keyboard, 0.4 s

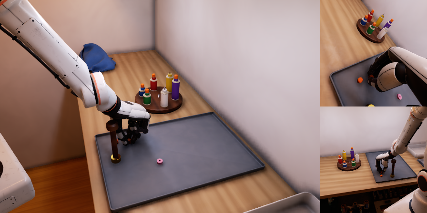R -108 578 707, -1 100 -1, 64 1 77, 4, tips 22 54 176, 34 79 178, 9 78 178, -14 57 86, -30 57 78. Base. Camera 603, 0 53 85, 100 -1 0

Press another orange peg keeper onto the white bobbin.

> d2 r18 w2 x4 ring 1 1 -3 little -1 1 -4
